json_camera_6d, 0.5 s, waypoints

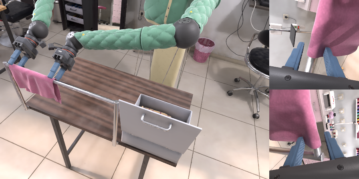R -546 -112 890, -36 87 -34, -6 -39 -92, 42. L -354 -50 852, -36 87 -34, 6 38 92, 42. Camera 1653, 10 -72 -69
{"right": {"position": [-0.546, -0.112, 0.890], "rotation": [0.932, 0.305, -0.194, -0.064, -0.388, -0.919], "gripper": 0.042}, "left": {"position": [-0.354, -0.050, 0.852], "rotation": [-0.933, -0.309, 0.186, 0.058, 0.380, 0.923], "gripper": 0.042}}

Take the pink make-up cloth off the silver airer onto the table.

{"right": {"position": [-0.546, -0.112, 0.890], "rotation": [0.933, 0.304, -0.195, -0.066, -0.388, -0.919], "gripper": 0.036}, "left": {"position": [-0.354, -0.049, 0.852], "rotation": [-0.933, -0.309, 0.186, 0.058, 0.380, 0.923], "gripper": 0.036}}
